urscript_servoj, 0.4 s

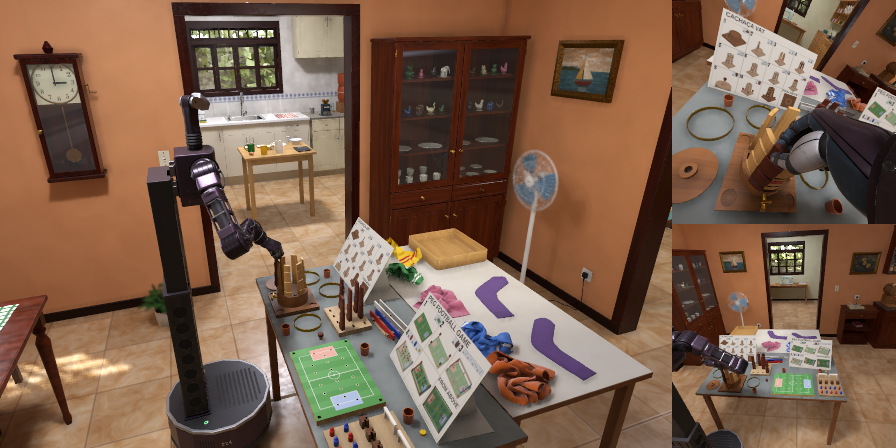R joints 14 49 -71 131 -11 -79 106, 326 -115 237, 9 25 -96, 93 -36 0, 3, tips 15 34 104, 19 51 104, 4 49 102, -9 34 56, -18 33 50. Torso joints 926. Base. Camera -9 -1904 1127, 31 87 -38, 94 -34 -2
servoj([0.2395, 0.8615, -1.2305, 2.2854, -0.1909, -1.3813, 1.8431])
rq_move(245)
set_thumb([0.015, 0.034, 0.104])
set_index([0.019, 0.051, 0.104])
set_middle([0.004, 0.049, 0.102])
set_ring([-0.009, 0.034, 0.056])
set_little([-0.018, 0.033, 0.050])
set_torso([0.926])
set_base([0.000, 0.000, 0.0000])

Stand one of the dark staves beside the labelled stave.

servoj([0.2510, 0.8649, -1.2217, 2.2725, -0.1724, -1.3666, 1.8375])
rq_move(255)
set_thumb([0.015, 0.049, 0.098])
set_index([0.018, 0.045, 0.102])
set_middle([0.004, 0.043, 0.100])
set_little([-0.018, 0.033, 0.051])
set_base([0.000, 0.000, -0.0001])
